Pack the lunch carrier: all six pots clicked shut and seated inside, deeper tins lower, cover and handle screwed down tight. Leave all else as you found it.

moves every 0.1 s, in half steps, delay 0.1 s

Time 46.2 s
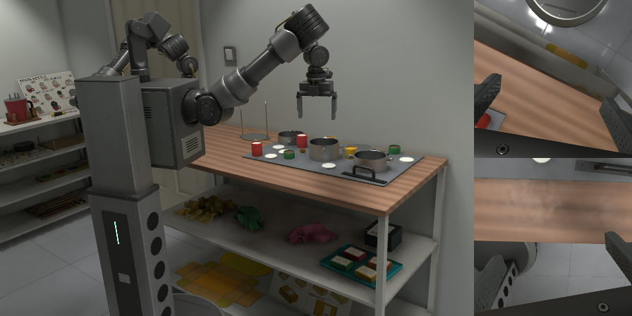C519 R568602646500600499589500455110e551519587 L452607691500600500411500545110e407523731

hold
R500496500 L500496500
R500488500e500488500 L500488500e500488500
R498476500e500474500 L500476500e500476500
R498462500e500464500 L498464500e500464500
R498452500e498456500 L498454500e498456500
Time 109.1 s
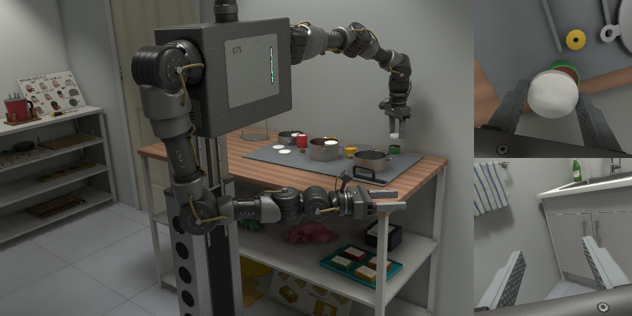C519 R601629523600500494494500400064e469627522 L659640704500600500463500593053e608539680

L499494512502474500500
L497496506500488500500
hold
hold
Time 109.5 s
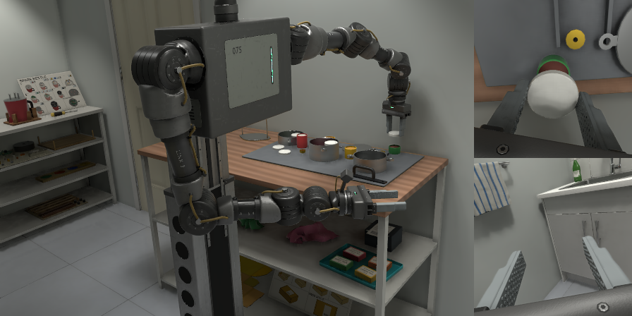C519 R601629523600500494494500400064e469627522 L658639706500600500448500585053e608539680

L500500500500500500500
hold
hold
hold
L500518500
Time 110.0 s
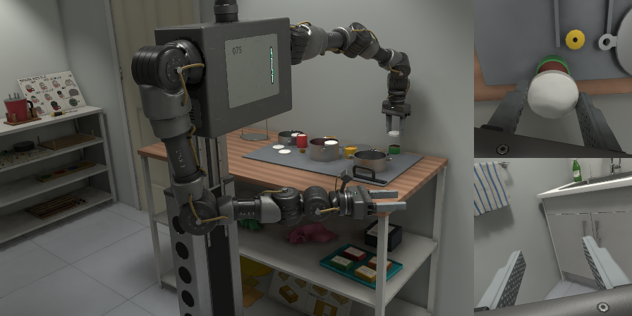C519 R601629523600500494494500400064e469627522 L658639707500600500447500585053e608539680

L500536500
L500544500502500500500
L500544500
L498534498
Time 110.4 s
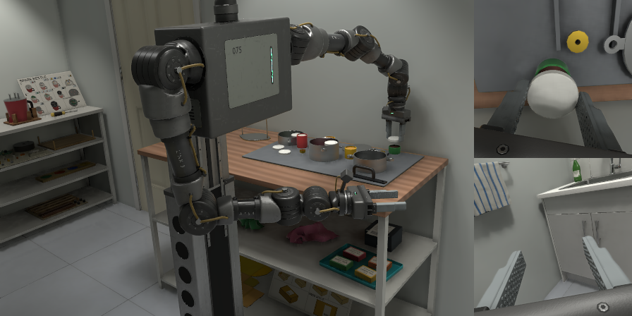C519 R601629523600500494494500400064e469627522 L659647707500600501448499585053e611543677

L498526500500500498500
L498518500
L498518500
L500518498
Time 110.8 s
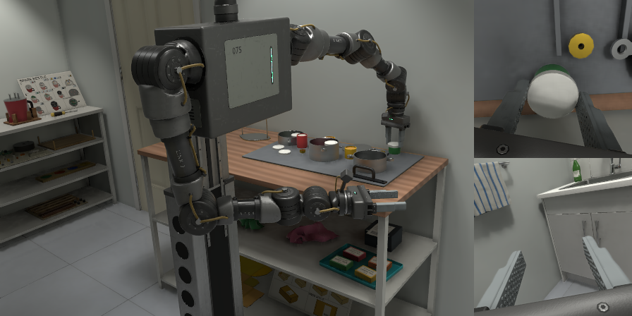C519 R601629523600500494494500400064e469627522 L658652706501600501448500585053e611546676

L500516500
L500516500
L500520500
L500522500
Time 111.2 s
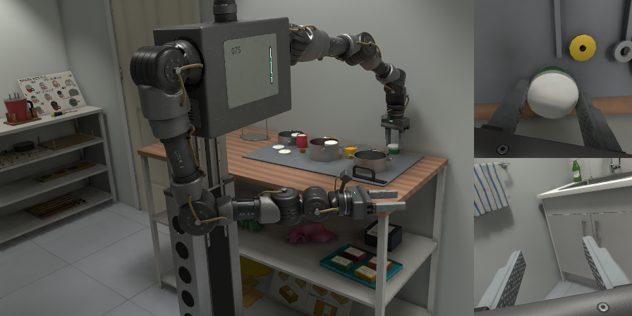C519 R601629522600500494494500400064e469627522 L658653707502600501447500585053e612547675

hold
hold
L500508498
L500494498
L500478500
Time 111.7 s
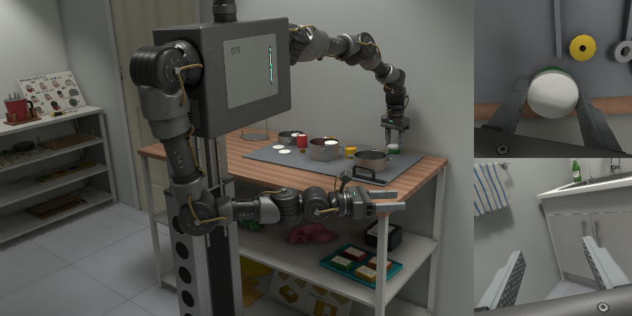C519 R601629522600500494494500400064e469627522 L658653707501600501447499585053e611546676

L500464500
L498456498
L498458496
L500468498
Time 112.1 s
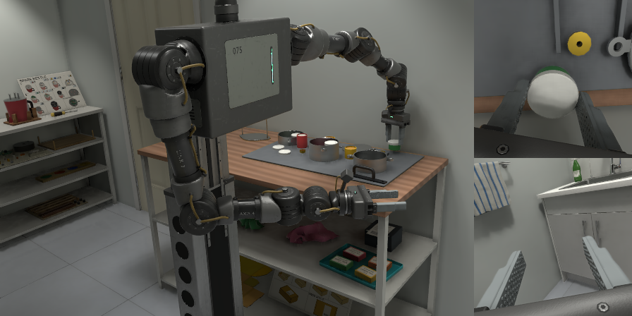C519 R601629523600500494494500400064e469627522 L658646706501600501448499585053e609541679

L502476500
L502486500
R498500498
hold
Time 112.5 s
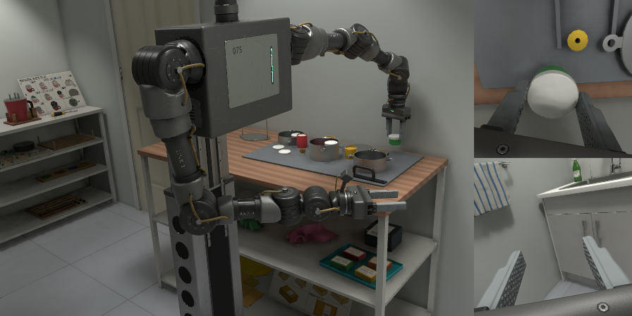C519 R601629523600500494494500400064e469627522 L659642707501600501448499585053e609540680

hold
R500500502 L498500502
hold
hold
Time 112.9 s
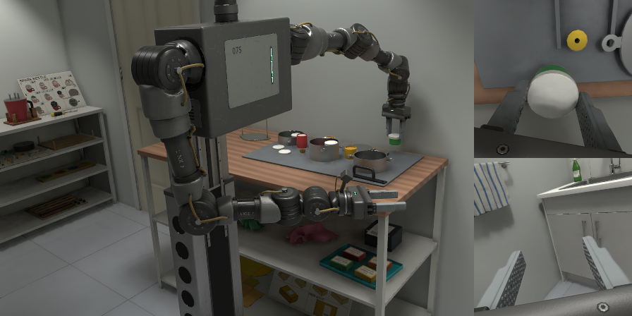C519 R601629523600500494494500400064e469627522 L659642707501600501448499585053e609540680

hold
hold
hold
R500500500500500500512 L500484498
L498468498
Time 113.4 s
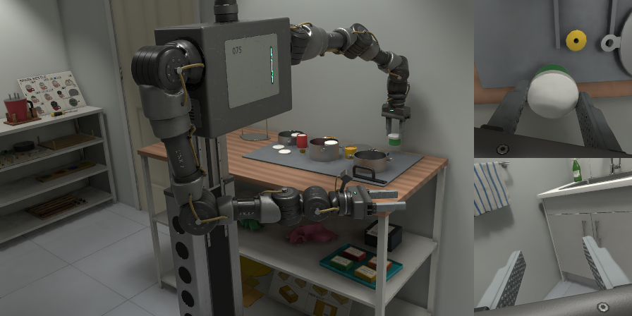C519 R601629523600500494494500400064e469627522 L658642707501600501448499585053e608539680

L496460496500502500500
L495458489500504500500
L491462471500510500500
L483466446500518502500
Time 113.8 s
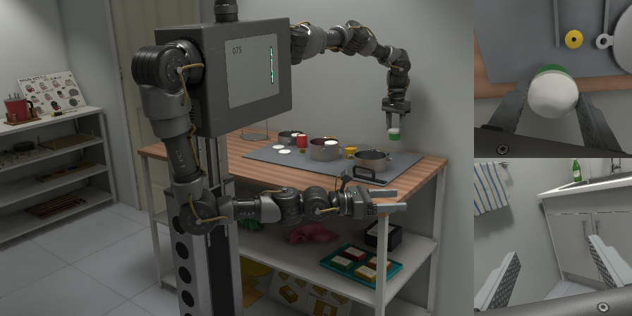C519 R601629523600500494494500400076e469627522 L658634705501600501449499586053e604535684

L472468417500528502500e457482534
L463466396498534500500e453488534
L459466382498540500500
L457470376498542502500
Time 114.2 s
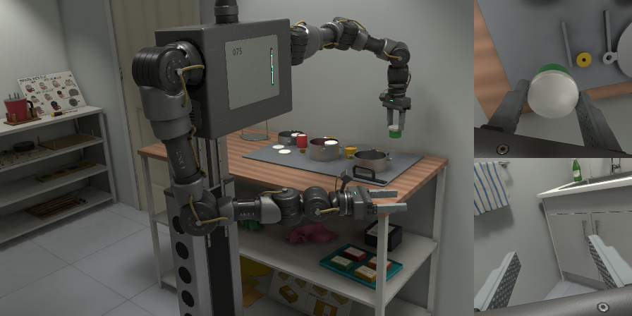C519 R601629523600500494494500400076e469627522 L652627687501600501468499595053e595532691

L456480373500544502500
L458486374500542502500
L456488373498542502500
L456490371498542502500
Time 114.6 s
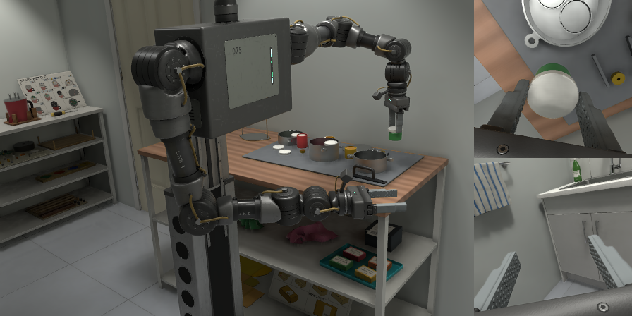C519 R601629523600500494494500400076e469627522 L643623662501600501499499600053e596531690

L454490371498544502500
L456490373500544502500
R500500498 L456488371500542502500
L456484371500542502500
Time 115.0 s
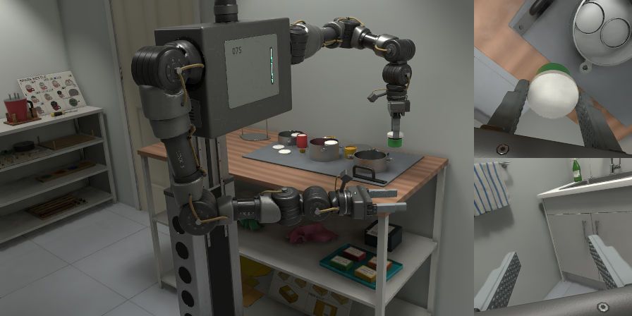C519 R601629523600500494494500400076e469627522 L634620636501600501529499596053e606534682

L456480373498542502500
Re500498500 L456478373498544502500e577502409
L456476373500544502500e580486393
Re500498500 L460472374500542500500e578464377
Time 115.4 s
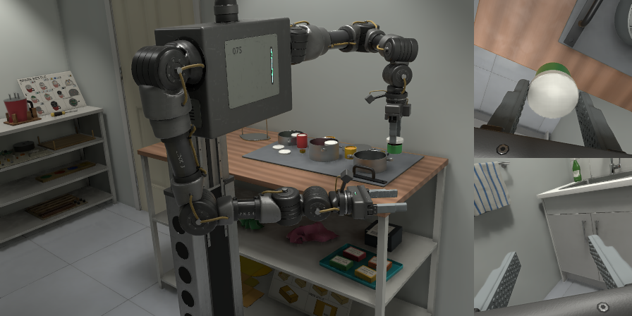C519 R601629523600500494494500400076e469627522 L625617610501600500557500582053e622534664

L455476377500540502500e567450368
L457476378500542500500e556432353
L457474378500542500500e541420341
L457474378500542500500e526430346
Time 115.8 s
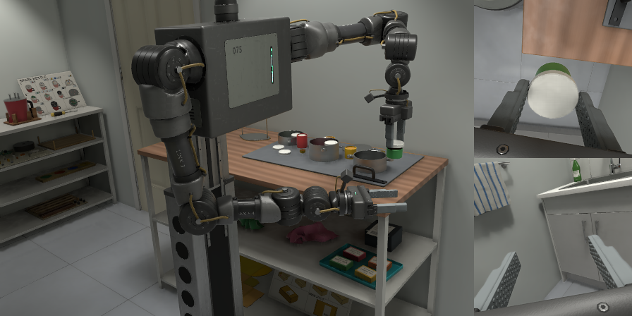C519 R601629523600500494494500400076e469627522 L617612584501600500579499561053e634521634

L457474378500542502500e512450352
L455478377500542502500e499468355
L457480376498542502500e489476362
L458484374498544500500
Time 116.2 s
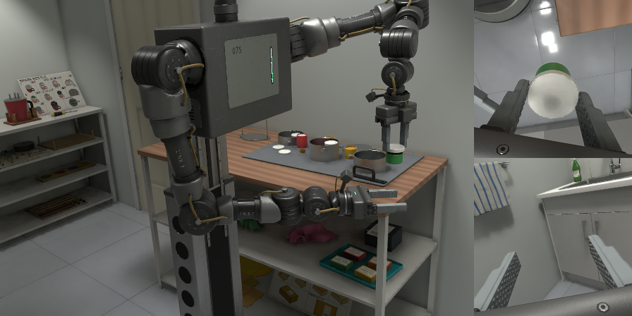C519 R601629523600500494494500400076e469627522 L608606558500600500594500535053e634513603

L456488373500544500500
L455494375500542500500
L460512388498538500500
L468532409498532500500e466520408
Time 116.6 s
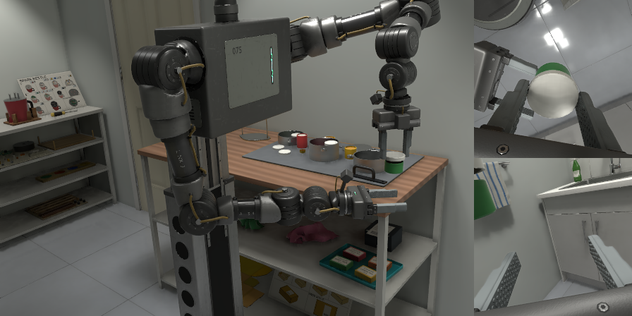C519 R601629523600500494494500400076e469627522 L599605533500600501600500505053e628513577

L483552448498518500500
L494564481
L502556502
L502538504
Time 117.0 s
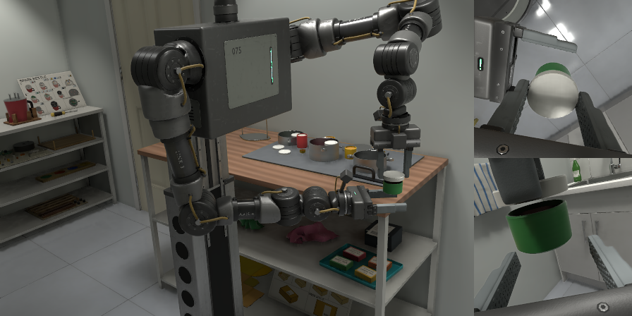C519 R601629523600500494494500400076e469627522 L595616523500600500600500494053e625521569

L502518502500500500500
L500506500
hold
hold
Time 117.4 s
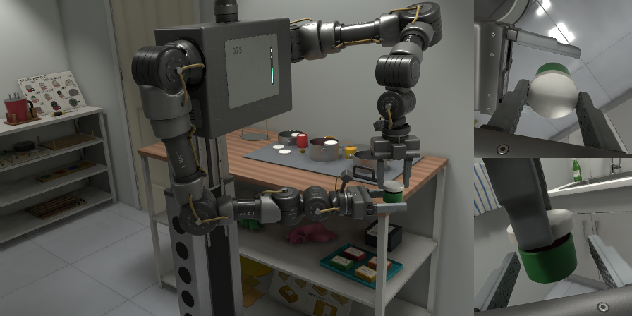C519 R601629523600500494494500400076e469627522 L596619523500600500600500494053e625523568

L500500502
hold
hold
hold
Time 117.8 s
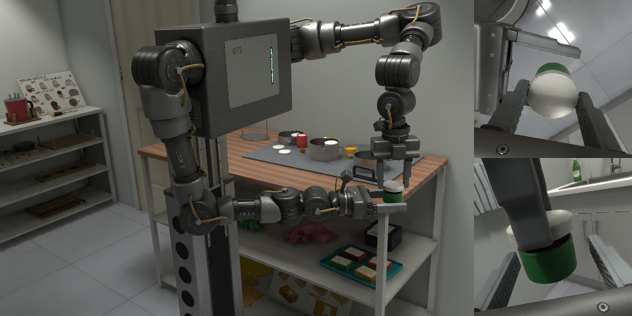C519 R601629523600500494494500400076e469627522 L596619523500600500600500494053e625523568

hold
R500500500500500500488 L502498500
L502496500
L502496500
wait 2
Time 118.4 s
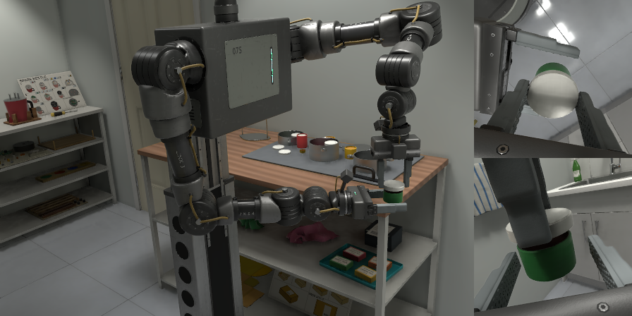C519 R601629523600500494494500400076e469627522 L596619523500600500600500494053e626522569

hold
R500500500500500500475
hold
hold
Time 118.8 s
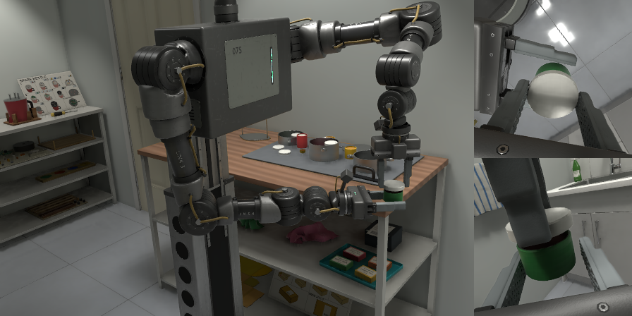C519 R601629523600500494494500400047e469627522 L596619523500600499600500494053e626522569

hold
hold
R500498498500500500494 L500492502
L500484502
R498502498 L500478502
